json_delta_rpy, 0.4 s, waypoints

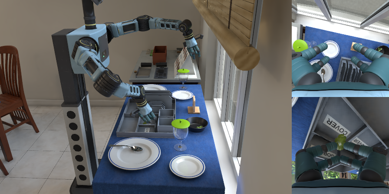R 381 -147 822, 24 19 -95, -63 78 0, 11, tips 19 -13 108, 19 14 108, -19 5 109, -19 -8 109. L 668 258 1095, 34 7 -94, 20 -98 0, 54, tips 19 35 118, 19 -35 118, -19 -35 118, -19 35 118. Base. Camera 523 -1453 1591, -11 90 -42, 99 10 -4

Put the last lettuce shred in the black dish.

{"right": {"position": {"x": 56.4, "y": 5.1, "z": 31.9}, "rotation": {"roll": 1.4, "pitch": -3.1, "yaw": -8.0}, "grip": 0.08, "thumb": {"thumb_x": 0.0, "thumb_y": 1.2, "thumb_z": -1.1}, "index": {"index_x": 0.0, "index_y": -1.1, "index_z": -0.5}, "middle": {"middle_x": 0.0, "middle_y": -1.8, "middle_z": -1.6}, "ring": {"ring_x": 0.0, "ring_y": 1.6, "ring_z": -1.4}}, "left": {"position": {"x": -47.1, "y": 12.3, "z": -35.0}, "rotation": {"roll": -0.9, "pitch": 5.2, "yaw": 0.4}, "grip": 0.30, "thumb": {"thumb_x": 0.0, "thumb_y": -9.4, "thumb_z": -6.5}, "index": {"index_x": 0.0, "index_y": 8.4, "index_z": -6.6}, "middle": {"middle_x": 0.0, "middle_y": 8.4, "middle_z": -6.6}, "ring": {"ring_x": 0.0, "ring_y": -8.4, "ring_z": -6.6}}, "base": {"forward": 0.0, "left": -0.3, "turn_left": 0.0}}
